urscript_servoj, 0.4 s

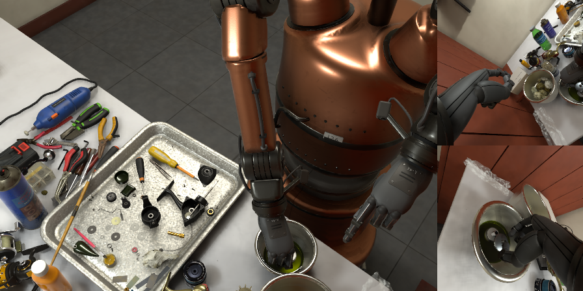R joints -15 76 1 92 -20 -12 -22, 481 115 31, 0 1 -100, 58 82 0, 7, tips 14 25 91, 15 53 92, 5 36 62, -8 34 56. L joints 25 16 16 137 -156 23 133, 444 231 262, 14 0 -99, -99 0 -14, 0, tips 28 -65 79, 24 -92 102, 4 -34 54, -9 -32 49. Torso joints 155. Camera 825 258 848, -46 -40 -79, -65 76 -1
servoj([-0.2696, 1.3249, 0.0242, 1.6093, -0.3484, -0.2025, -0.3915]) # right
rq_move(234) # right
set_thumb([0.014, 0.025, 0.091]) # right
set_index([0.015, 0.053, 0.092]) # right
set_middle([0.005, 0.036, 0.062]) # right
set_ring([-0.008, 0.034, 0.056]) # right
servoj([0.4424, 0.2783, 0.2743, 2.3982, -2.7202, 0.4059, 2.3163]) # left
rq_move(255) # left
set_thumb([0.028, -0.065, 0.079]) # left
set_index([0.024, -0.092, 0.102]) # left
set_middle([0.004, -0.034, 0.054]) # left
set_ring([-0.009, -0.032, 0.049]) # left
set_torso([0.155])

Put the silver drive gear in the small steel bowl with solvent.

servoj([-0.3098, 1.1422, 0.0279, 1.7329, -0.3182, -0.1455, -0.3693]) # right
set_thumb([0.015, 0.026, 0.091]) # right
set_index([0.016, 0.054, 0.092]) # right
